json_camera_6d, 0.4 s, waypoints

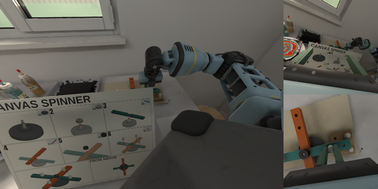R 39 -38 554, -4 49 87, 99 -11 11, 20. L -292 30 84, 13 -33 94, 98 -12 -17, 110. Base. Head -43 43. Camera 430, 0 -74 -68
{"right": {"position": [0.039, -0.038, 0.554], "rotation": [-0.151, -0.862, 0.483, 0.988, -0.111, 0.111], "gripper": 0.020}, "left": {"position": [-0.292, 0.030, 0.084], "rotation": [-0.171, -0.937, -0.303, 0.977, -0.122, -0.173], "gripper": 0.110}, "base": [0.000, 0.000, 0.000], "head": [-0.759, 0.744]}

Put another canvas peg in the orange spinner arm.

{"right": {"position": [0.039, -0.040, 0.553], "rotation": [-0.151, -0.862, 0.484, 0.988, -0.110, 0.112], "gripper": 0.033}, "left": {"position": [-0.292, 0.030, 0.085], "rotation": [-0.171, -0.937, -0.303, 0.977, -0.122, -0.173], "gripper": 0.110}, "base": [0.000, 0.000, 0.000], "head": [-0.758, 0.744]}
